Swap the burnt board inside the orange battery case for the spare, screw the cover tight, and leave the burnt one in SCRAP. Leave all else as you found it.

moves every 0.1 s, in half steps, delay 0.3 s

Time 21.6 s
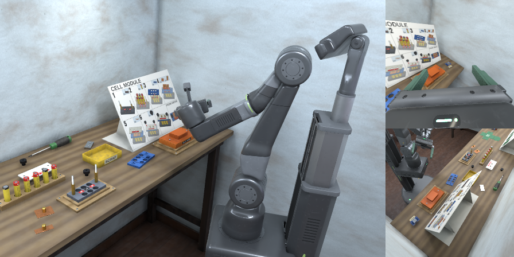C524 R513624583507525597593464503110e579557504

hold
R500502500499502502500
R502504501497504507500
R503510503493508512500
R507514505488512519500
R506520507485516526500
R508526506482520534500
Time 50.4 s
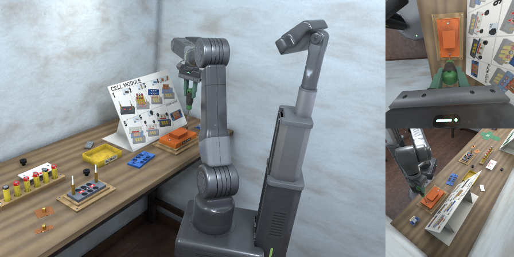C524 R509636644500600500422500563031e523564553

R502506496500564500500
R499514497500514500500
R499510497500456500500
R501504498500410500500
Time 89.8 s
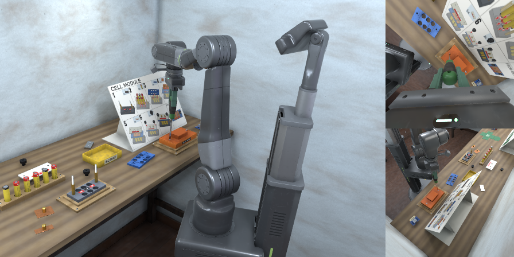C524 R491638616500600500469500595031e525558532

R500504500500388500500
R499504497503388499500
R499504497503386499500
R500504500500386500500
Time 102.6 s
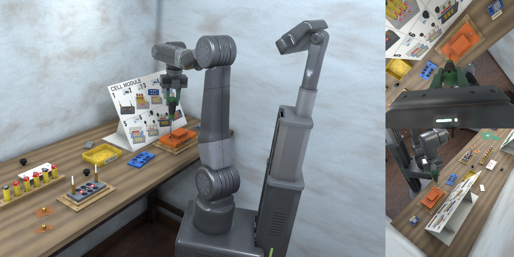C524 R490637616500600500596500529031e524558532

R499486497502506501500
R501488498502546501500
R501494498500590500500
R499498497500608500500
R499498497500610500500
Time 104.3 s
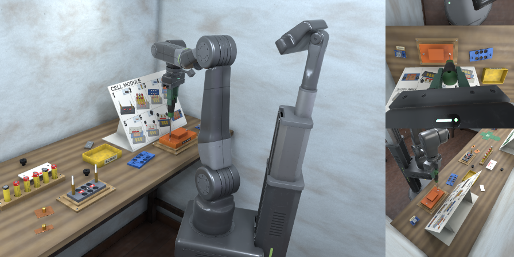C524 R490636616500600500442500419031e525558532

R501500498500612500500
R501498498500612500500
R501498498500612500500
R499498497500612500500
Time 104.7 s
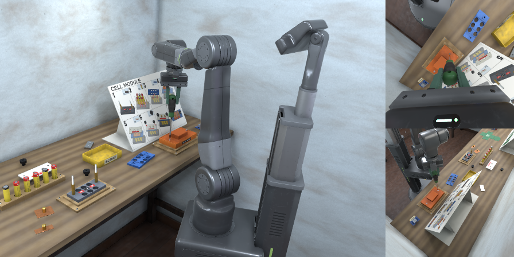C524 R490636616500600500400500490031e525558532

R499498497500610500500
R502500496502602501500
R502508496502564501500
R501514498500514500500
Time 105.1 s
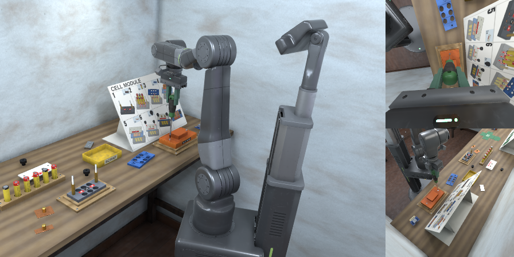C524 R490636616500600500428500569031e525558532

R500510500500456500500
R501504498500412500500
R499504497500392500500
R499504497500386500500
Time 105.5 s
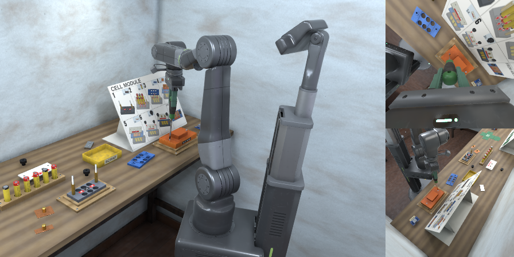C524 R491638616500600500467500594031e524558532

R498504499500386500500
R500504500500386500500
R501504498500386500500
R499504497500388500500
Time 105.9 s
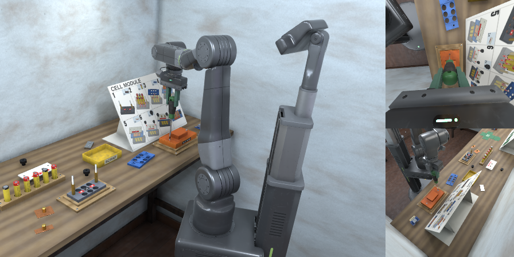C524 R491637616500600501412500547031e525558532

R499504497501388498500
R499504497501386498500
R501504498500386500500
R501504498500386500500
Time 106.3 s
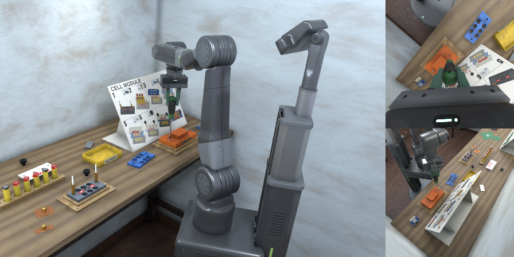C524 R490637616499600500407500464031e525558532

R499504497501386498500
R499504497501386498500
R501504498500388500500
R501504498500388500500
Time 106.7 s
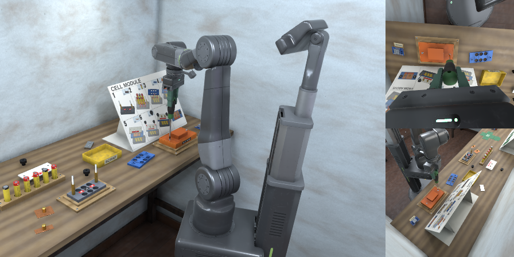C524 R490637616499600500466500406031e525558532

R501504498501386498500
R501504498501386498500
R501504498500386500500
R500504500500386500500
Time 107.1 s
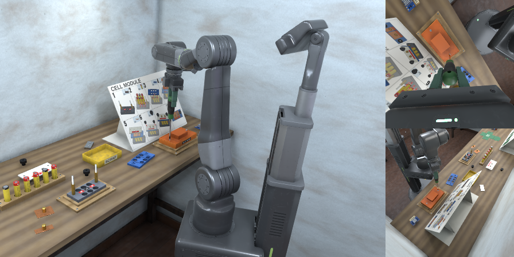C524 R490637616500600500549500413031e525558532

R500504500500386500500
R501504498502394501500
R501504498502434501500
hold
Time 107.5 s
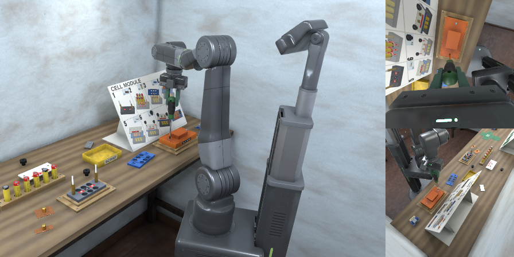C524 R490637616500600500598500480031e524558532

R498504499
hold
R498502499
R500494500
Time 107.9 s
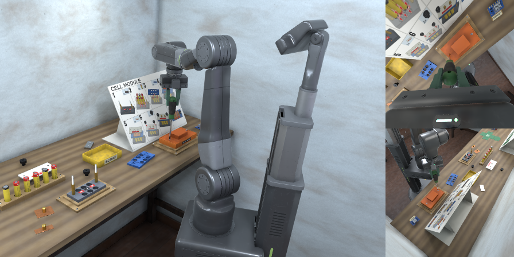C524 R491637616500600500595500530031e525558532

R501486498500506500500
R499488497502546501500
R499494497502590501500
R501498498500608500500
R501498498500610500500
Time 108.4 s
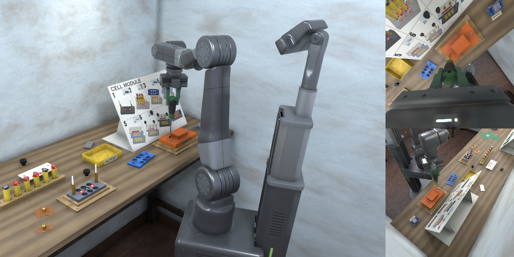C524 R490636616500600500596500528031e525558532

R499498497500610500500
R499498497500612500500
R501500498500612500500
R501500498499610502500
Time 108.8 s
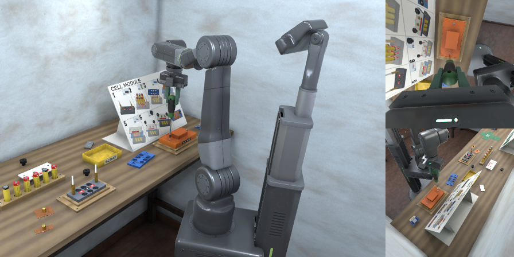C524 R490636616500600501589500454031e525558532

R501498498499610502500
R501498498500612500500
R501498498500612500500
R501498498500612500500
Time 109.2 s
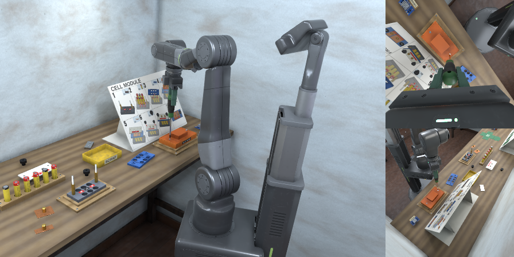C524 R490636616500600500524500403031e525558532

R501498498500612500500
R499500497499610502500
R501500498499610502500
R501498498500612500500
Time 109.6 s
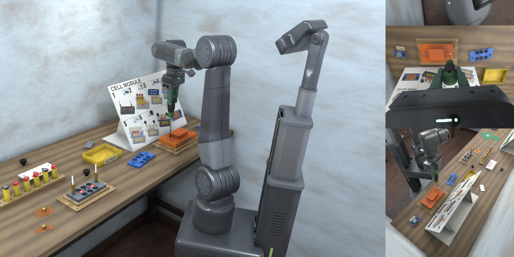C524 R490636616500600500442500419031e525558532

R501498498500612500500
R501498498500612500500
R501498498500612500500
R499498497500610500500
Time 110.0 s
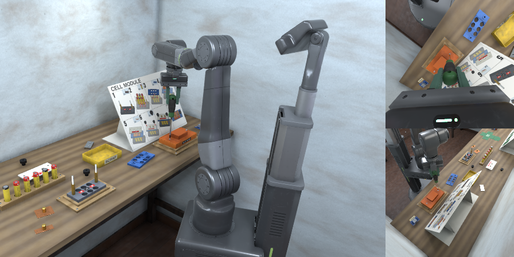C524 R490636616500600500400500491031e525558532

R499498497500610500500
R502500496502604501500
R502508496502564501500
R501514498500514500500
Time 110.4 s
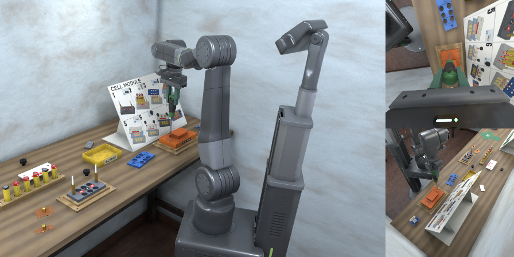C524 R490636616500600500428500569031e525558532

R500510500500456500500
R501504498500410500500
R499504497500392500500
R498504499500388500500
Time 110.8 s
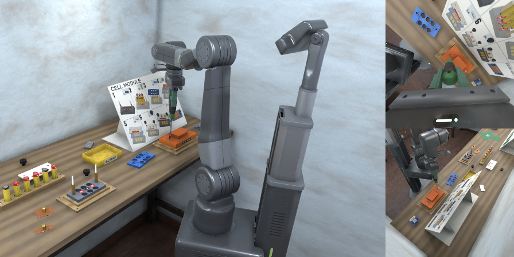C524 R491637616500600500467500595031e525558532

R498504499500386500500
R499504497500386500500
R499504497500386500500
R501504498500386500500
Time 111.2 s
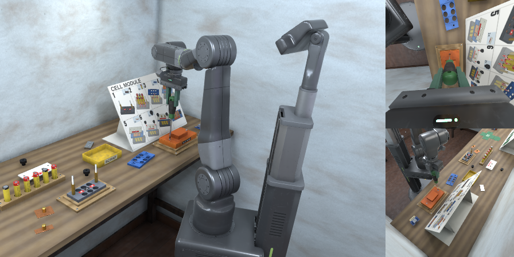C524 R490637616500600500412500547031e524558532

R501504498500386500500
R499504497501386498500
R499504497501388498500
R501504498501388498500
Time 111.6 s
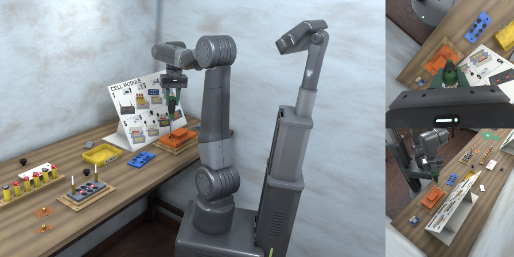C524 R490637616500600500407500464031e525558532

R501504498500386500500
R501504498501386498500
R500504500501386498500
R500504500501386498500
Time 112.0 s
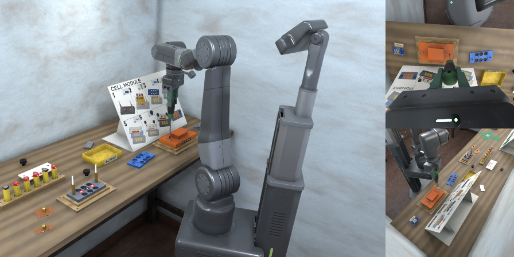C524 R490637616500600501466500406031e525558532

R501504498501388498500
R501504498503388499500
R501504498502386501500
R500504500500386500500
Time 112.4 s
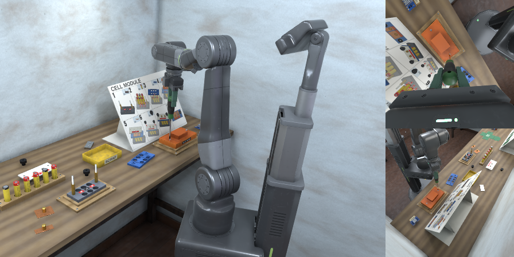C524 R490637616500600500549500413031e524558532

R500504500501386498500
R501504498502394501500
R501504498502434501500
R498504499500476500500
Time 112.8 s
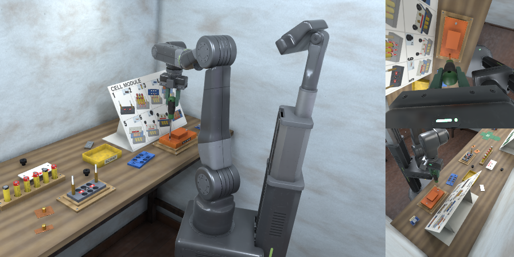C524 R490637616500600500598500480031e524558532

hold
hold
R501494498
R501488498502506501500
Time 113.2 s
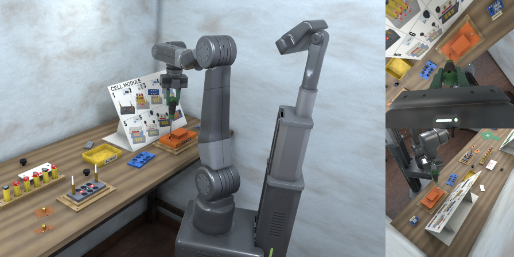C524 R490637616500600500595500530031e524558532

R501488498502546501500
R499494497500590500500
R499496497500608500500
R499498497500610500500
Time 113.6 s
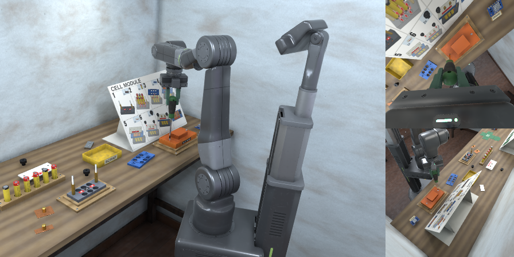C524 R490636616500600500596500528031e525558532

R501498498500612500500
R501500498500612500500
R501500498500610500500
R501498498500610500500
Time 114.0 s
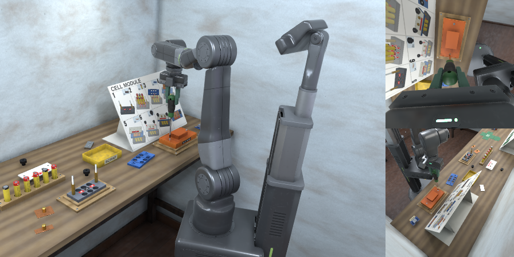C524 R490635616500600501589500454031e525558532

R500498500499612502500
R501498498499612502500
R501498498500612500500
R499498497500612500500
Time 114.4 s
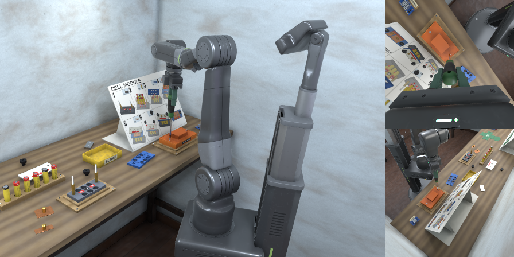C524 R490636616500600500524500403031e525558532

R499500497500610500500
R501498498500610500500
R501498498500612500500
R501498498499612502500
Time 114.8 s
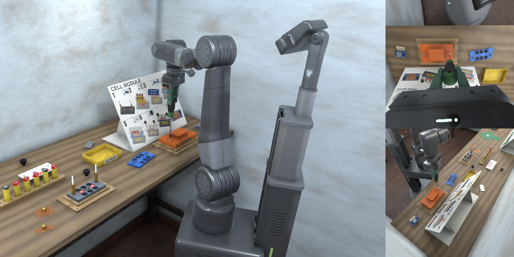C524 R490635616500600500442500419031e525558532

R501500498499612502500
R501498498500612500500
R502498496500610500500
R502498496500610500500
